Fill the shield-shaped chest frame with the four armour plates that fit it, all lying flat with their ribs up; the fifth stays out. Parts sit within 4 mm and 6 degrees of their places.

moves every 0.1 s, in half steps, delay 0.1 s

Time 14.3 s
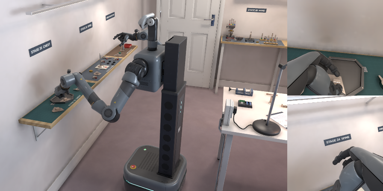C527 R449645775421548463445470578051t517498624i527588625m506544575r487540567e567690771 L368704654518574565597475502008t516471623i525437625m506456575r487460567e455703581

R497430499430484548500t500509500i499489500 L544458476522506489500
R505426511425484548500t500510500i499489500 L540460478518506491500
R512428525425482546500t500509500i500494500 L531470482514506493500
R520432537425482546500t500508500i500496500 L521480488511504495500
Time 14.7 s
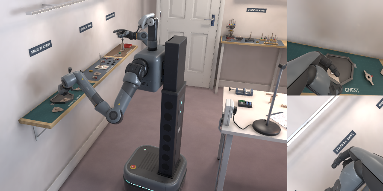C527 R448629774420494441441492581032t517510624i526575625m506544575r487540567e556702765 L377694649526562574595468493008t516471623i525437625m506456575r487460567e461704579

R525440550424484544500t500508500e440542465 L513488494507502496500
R530446561423484542500t500502499i500494498m500500499r500500499e444534467
R536456574422484541500t501513497i499484495m500500497r500500498e452526470
R541468583424484540500t500502500i500501500m500500499r500501500
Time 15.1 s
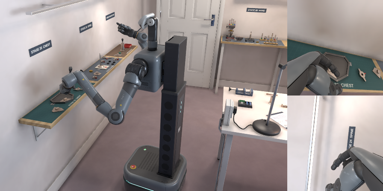C527 R456612787443431455428516567020t517520624i525568624m506544575r487540567e541712757 L381691648529557577594466490008t516471623i525437625m506456575r487460567e463705579

R544482590424484540500t500508499i500497500m500500499r500500499
R545494596424484540500t499497501i501509502m500500502r500500501
R548506601424484540500
R548518601425484539500
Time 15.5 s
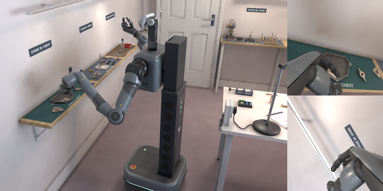C527 R467608809471404499414525544014t517525623i525567624m506544574r487540566e537714753 L380691648529557577594466490008t516471623i525437625m506456575r487460567e463705579

R546530598427486538500
R547540595431486536500
R548550592434486537500
R548558588434488537500
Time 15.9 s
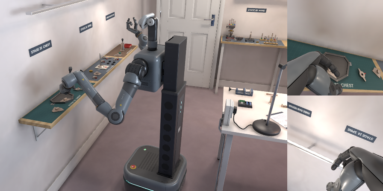C527 R478615832496412547404516522018t517523624i526570624m506544575r487540567e548711757 L380691648529557577594466490008t516471623i525437625m506456575r487460567e463705579

R548568584433490540500
R548574579434492539500
R549578572434492539500
R550582565435494541500
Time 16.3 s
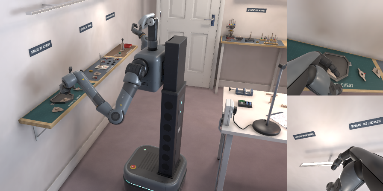C527 R489631851513446583401495511018t517523624i526570624m506544575r487540567e563703759 L380691648529557577594466490008t516471623i525437625m506456575r487460567e463705579

R552586557434496543500
R556590550433498544500
R558590541433500546500
R562592532433502549500
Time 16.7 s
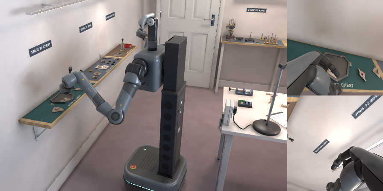C527 R500650863519490598405472516018t517523624i526570624m506544575r487540567e569700758 L380691648529557577594466490008t516471623i525437625m506456575r487460567e463705579

R563592520429504550500
R564588509430506552500
R564580495430508552500e542476482
R564572484428510553500e544474481
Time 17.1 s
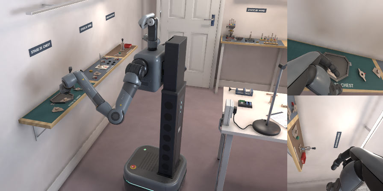C527 R513671867514546588421451538018t517523624i526570624m506544575r487540567e576697754 L380691648529557577594466490008t516471623i525437625m506456575r487460567e463705579

R561558470427510551500e539476479
R558548458427512551500e533482477
R552536443425512550500e529484477
R547524432423512547500
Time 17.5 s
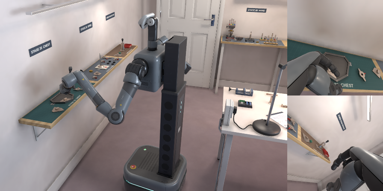C527 R526686860492585551445453569018t517523624i526570624m506544575r487540567e585693749 L380691648529557577594466490008t516471623i525437625m506456575r487460567e463705579

R539512421423512542500
R532504411421514539500
R525500410423512533500
R516502414427510529500
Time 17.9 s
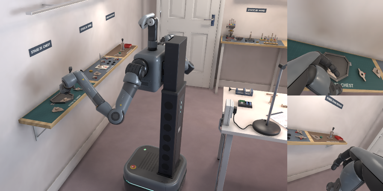C527 R534690841463593500465485592018t517522624i526570624m506544575r487540567e589691745 L380691648529557577594466490008t516471623i525437625m506456575r487460567e463705579

R509516429439508521500
R507536445453506514500
R504552467470504508500
R499558485486502503500
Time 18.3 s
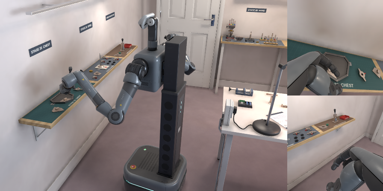C527 R536695823446576463470524592018t517522624i526570624m506544575r487540567e591692739 L380691648529557577594466490008t516471623i525437625m506456575r487460567e463705579

R498552496
R500538500
R500522500
R500510500
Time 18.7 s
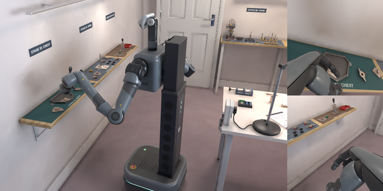C527 R536704822446574460470527592018t517522624i526570624m506544575r487540567e590694737 L380691648529557577594466490008t516471623i525437625m506456575r487460567e463705579

hold
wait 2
B500500502
B500500508
B500500518
